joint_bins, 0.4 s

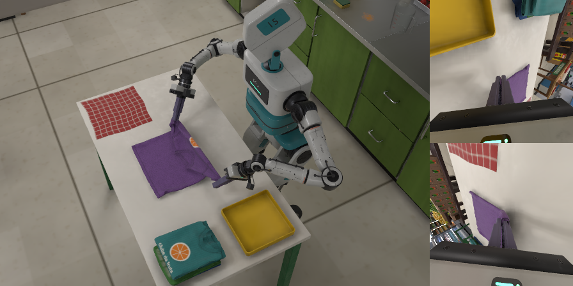R joints 7 59 -11 126 65 -60 -62, 472 -221 868, 55 46 -70, -79 2 -61, 5. L joints 16 70 -25 128 61 -53 -51, 476 240 868, 57 -37 -73, 79 0 62, 4. Torso joints 314. Base. Camera 1002 1268 2557, -29 -57 -77, -89 46 -1

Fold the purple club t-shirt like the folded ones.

96 141 141 143 132 134 138 4 107 148 130 140 137 139 136 0 128 128 128 128
